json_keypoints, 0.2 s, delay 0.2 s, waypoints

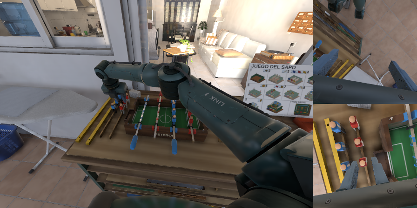R 656 -41 115, 29 -17 -94, -49 -87 1, 30. L 267 232 394, 0 0 -100, 0 100 0, 110. Base. Head -22 38. Camera 110 -32 482, 73 -30 -61, -37 -93 0
{"right": {"points": [621.5, -21.1, 227.9, 667.9, -19.7, 114.5, 643.7, -63.3, 115.0]}, "left": {"points": [266.5, 232.1, 513.6, 266.5, 297.2, 393.6, 266.6, 167.2, 393.5]}, "base": [0.0, 0.0, 0.000], "head": [-0.384, 0.661]}

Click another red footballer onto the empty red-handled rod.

{"right": {"points": [623.9, -15.1, 225.4, 672.0, -13.7, 112.7, 647.9, -57.3, 112.8]}, "left": {"points": [266.2, 231.5, 513.7, 266.2, 296.6, 393.7, 266.3, 166.6, 393.7]}, "base": [-0.2, 0.0, 0.000], "head": [-0.382, 0.661]}
